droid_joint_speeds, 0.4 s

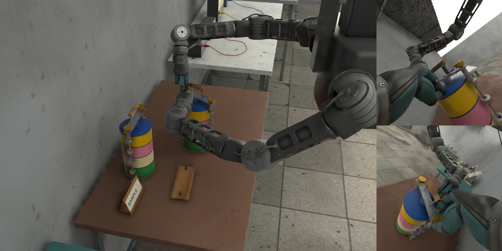R joints 67 51 -66 76 110 -82 -76, 570 -285 274, 1 -1 -100, -8 100 -1, 18, tips 14 31 124, 24 64 125, 6 64 125, -10 40 61. L joints 45 -1 -46 56 108 -59 -83, 540 -188 235, -6 -68 -73, 7 73 -68, 0, tips 13 -46 120, 24 -49 125, 6 -54 127, -10 -41 63. Torso joints 407. Base. Camera 430 1193 1125, 7 -81 -58, -100 -8 -1

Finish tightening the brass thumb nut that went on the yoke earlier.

[-0.12, 0.29, 0.03, 0.45, -0.23, 0.59, 0.93, 0.97, 0.003, 0.001, -0.001, -0.001, -0.002, 0.000, 0.000, 0.000, 0.000, 0.000, 0.001, -0.008, 0.00, 0.00, 0.00, -0.01, 0.00, 0.00, 0.00, 1.00, 0.000, 0.000, 0.000, 0.000, 0.000, 0.000, 0.000, 0.000, 0.000, 0.000, 0.000, 0.000, 0.001, 0.000, 0.000, 0.000]
